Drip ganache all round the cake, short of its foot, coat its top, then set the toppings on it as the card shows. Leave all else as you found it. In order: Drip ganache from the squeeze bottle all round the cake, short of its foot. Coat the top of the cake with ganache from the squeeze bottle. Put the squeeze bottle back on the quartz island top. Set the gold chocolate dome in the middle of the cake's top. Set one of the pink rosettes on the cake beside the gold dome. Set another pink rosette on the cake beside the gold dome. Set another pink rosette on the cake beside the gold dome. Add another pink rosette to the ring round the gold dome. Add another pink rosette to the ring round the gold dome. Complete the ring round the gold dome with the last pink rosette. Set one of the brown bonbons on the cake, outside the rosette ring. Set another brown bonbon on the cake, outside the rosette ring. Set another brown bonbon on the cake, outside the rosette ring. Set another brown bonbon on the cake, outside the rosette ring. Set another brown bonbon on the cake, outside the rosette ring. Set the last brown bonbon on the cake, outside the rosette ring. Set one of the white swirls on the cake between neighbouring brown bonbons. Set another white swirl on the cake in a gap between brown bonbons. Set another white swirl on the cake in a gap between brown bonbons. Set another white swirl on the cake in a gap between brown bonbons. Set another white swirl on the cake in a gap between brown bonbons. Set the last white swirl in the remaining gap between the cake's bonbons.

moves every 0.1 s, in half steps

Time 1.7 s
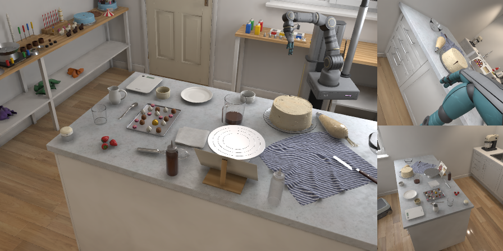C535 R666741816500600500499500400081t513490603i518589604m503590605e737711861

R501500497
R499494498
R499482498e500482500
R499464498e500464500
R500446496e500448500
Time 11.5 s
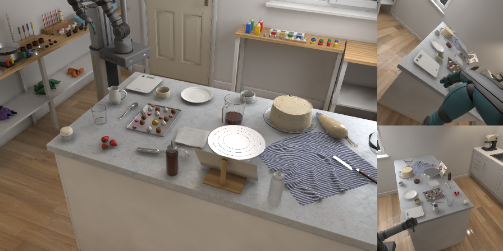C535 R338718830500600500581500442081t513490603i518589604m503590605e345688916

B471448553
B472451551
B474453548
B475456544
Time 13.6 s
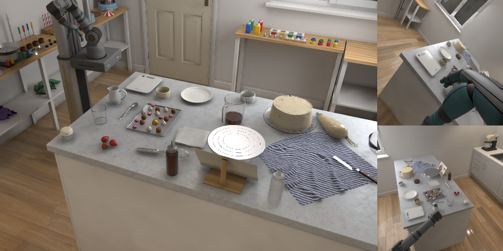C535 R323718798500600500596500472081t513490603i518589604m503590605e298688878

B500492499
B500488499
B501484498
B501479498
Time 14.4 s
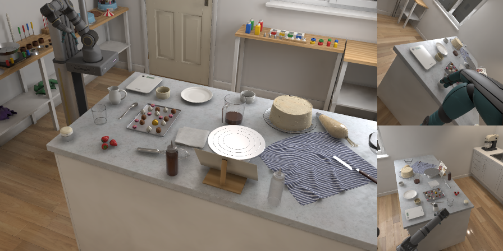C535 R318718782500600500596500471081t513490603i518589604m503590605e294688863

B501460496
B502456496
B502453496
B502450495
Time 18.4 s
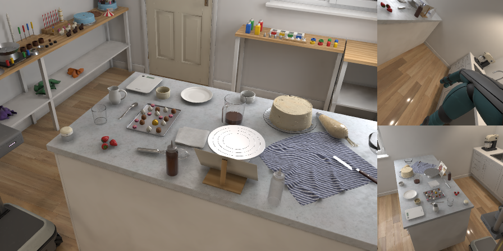C535 R210718529500600500589500454081t513490603i518589604m503590605e202688613

B501469497
B500473498
B501477498
B501481498
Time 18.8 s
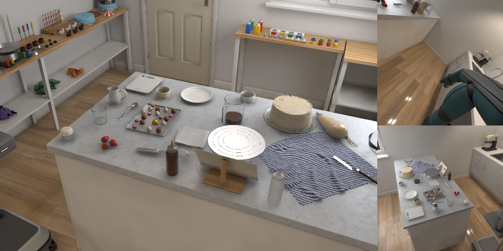C535 R204718518500600500589500454081t513490603i518589604m503590605e197688602

B501486498
B500490499
B500494500
hold
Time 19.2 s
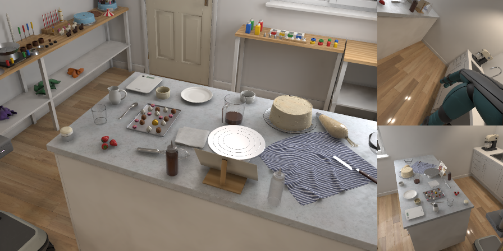C535 R202718514500600500589500454081t513490603i518589604m503590605e195688598

hold
hold
hold
hold
B501499501
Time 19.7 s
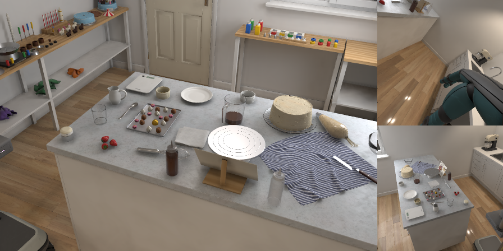C535 R202718514500600500589500454081t513490603i518589604m503590605e195688598

B504496506
B511492514
B519486524
B526481533
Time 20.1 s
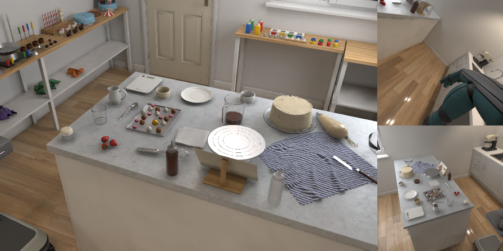C535 R208718509500600500590500457081t513490603i518589604m503590605e197688592

B532476542
B538472550
B544469557
B549466562
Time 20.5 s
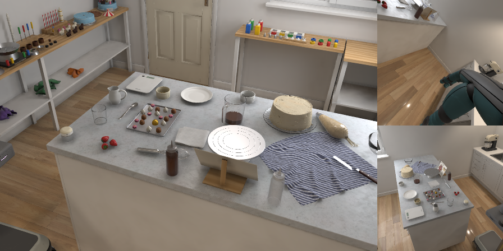C535 R231718492500600500595500470081t513490603i518589604m503590605e208688573

B553463567
B556461571
B558460574
B559460575
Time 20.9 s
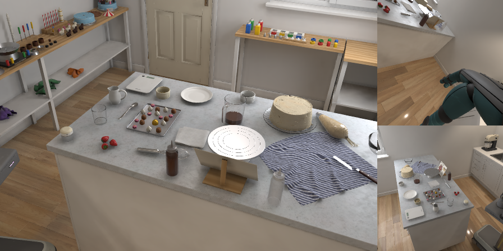C535 R268718473500600500600500491081t513490603i518589604m503590605e229688548

B559460575
B559460574
B557461572
B554463569
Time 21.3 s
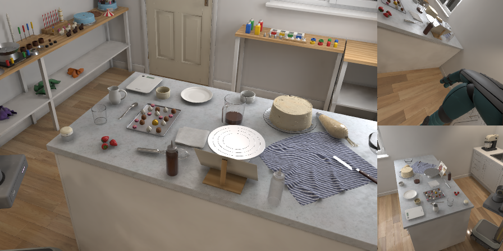C535 R311718462500600500599500513081t513490603i518589604m503590605e257688527

B550466564
B545468558
B540471551
B534475544
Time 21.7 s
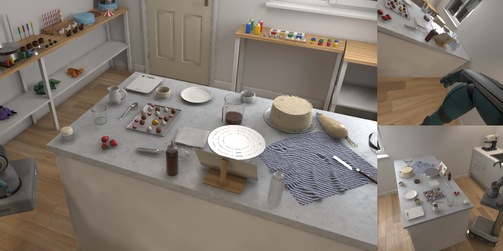C535 R346718461500600500596500530081t513490603i518589604m503590605e281688515

B527480536
B520485527
B513490517
B506495508
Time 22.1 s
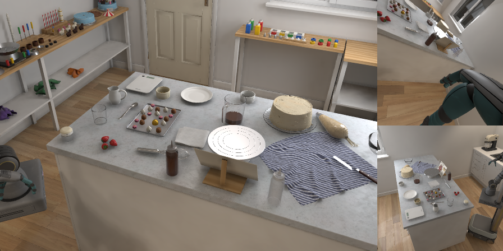C535 R363718462500600500593500538081t513490603i518589604m503590605e294688510

hold
hold
hold
hold
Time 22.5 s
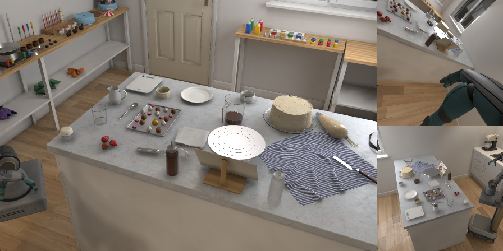C535 R363718462500600500593500538081t513490603i518589604m503590605e294688510

hold
R504498500498502501500
R513494499496508502500
R526488499493518503500e509490516
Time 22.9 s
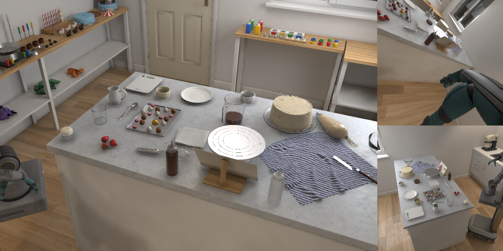C535 R364718462500600499593500536081t513490603i518589604m503590605e294688511

R543480498486532504500e515486524
R564470496479546503500e523480536
R585462495473556499500e533476544
R608458498471566493500e545474552
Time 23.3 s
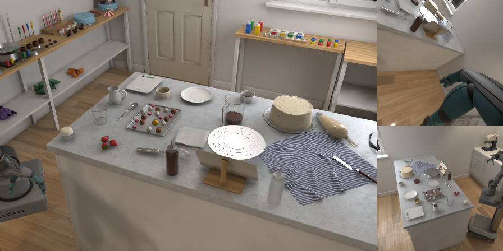C535 R373713461497599489599504512081t513490603i518589604m503590605e298685515

R632458502467570484500
R658462511466570473500
R685472523470566461500
R710490538475556450500
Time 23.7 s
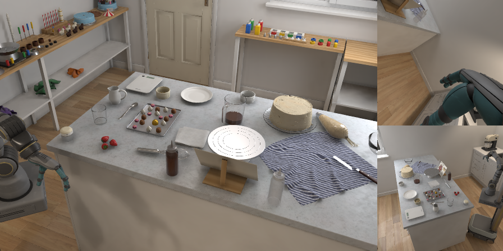C535 R397707462503596472596490475081t513490603i518589604m503590605e308681524

R729516558484544439500
R740548581496526432500e611504538
R741582609513510426500e617514527
R730618632535494425500e619524511
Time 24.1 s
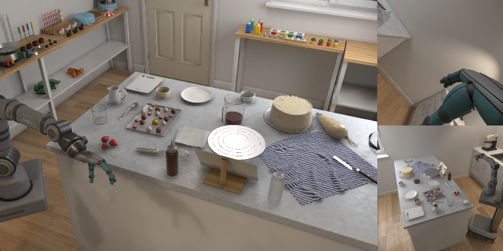C535 R435714474530590468582458461081t513490603i518589604m503590605e325681531

R708648657559480430500
R676664678581472436500e611542483
R637666689599466443500e603548471
R598652695614464451500e593552463
